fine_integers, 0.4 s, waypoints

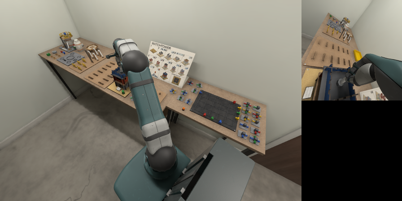R 727 -275 208, 3 -1 -100, 91 -41 3, 0, tips 16 42 125, 23 48 123, 6 46 123. Base. Head -45 50. Camera -11 121 732, 46 -45 -76, -71 -71 0
72712,-27529,20841,26143,16999,314,0,1551,4207,12461,2301,4802,12339,586,4638,12338,0,0,0,-7848,8738

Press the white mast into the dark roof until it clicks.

72490,-27506,20418,26328,17166,-24,0,1600,5241,12107,2316,4816,12384,577,4628,12322,0,0,-3,-7845,8738
